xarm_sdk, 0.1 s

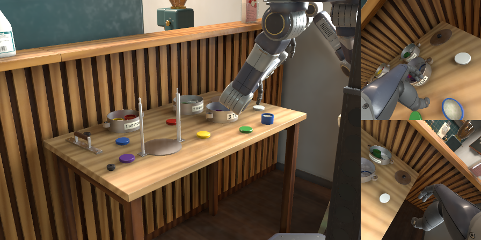R 401 -320 255, 0 0 -100, 100 0 0, 53, tips 15 13 124, 24 81 125, 6 81 125, -10 40 66, -22 39 59. L 380 -48 98, 1 0 -100, -99 -11 -1, 53, tips 14 -13 124, 23 -80 125, 7 -81 125, -10 -40 64, -21 -39 59. Base. Camera -556 1218 579, 69 -63 -34, -68 -73 -2
right.set_servo_cartesian([400.7, -319.6, 255.2, -179.8, 0.0, 90.1])
right.set_gripper_position(470)
right.move_thumb(15.4, 12.7, 124.4)
right.move_index(23.9, 80.8, 125.5)
right.move_middle(6.1, 80.8, 125.3)
right.move_ring(-9.9, 40.0, 66.2)
right.move_little(-21.7, 39.1, 59.3)
left.set_servo_cartesian([380.5, -48.1, 97.7, -179.6, -0.2, -83.9])
left.set_gripper_position(469)
left.move_thumb(14.4, -12.8, 124.2)
left.move_index(23.5, -80.3, 125.2)
left.move_middle(6.6, -81.0, 125.2)
left.move_ring(-9.7, -40.5, 63.6)
left.move_little(-21.1, -38.9, 58.6)
base.move(0.0, 0.0, 0.0)

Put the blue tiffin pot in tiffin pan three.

right.set_servo_cartesian([400.6, -319.6, 255.3, -179.8, 0.1, 90.1])
right.set_gripper_position(467)
right.move_thumb(15.3, 12.9, 124.3)
right.move_index(23.9, 80.9, 125.5)
right.move_middle(6.0, 80.4, 125.3)
right.move_ring(-9.9, 40.0, 66.3)
right.move_little(-21.6, 39.1, 59.4)
left.set_servo_cartesian([338.3, -76.2, 98.6, -180.1, -0.3, -77.6])
left.set_gripper_position(470)
left.move_thumb(14.4, -13.0, 124.2)
left.move_index(23.5, -80.2, 125.2)
left.move_middle(6.6, -81.2, 125.2)
left.move_ring(-9.7, -40.5, 64.9)
left.move_little(-20.8, -39.0, 58.9)
base.move(0.0, 0.1, 0.0)
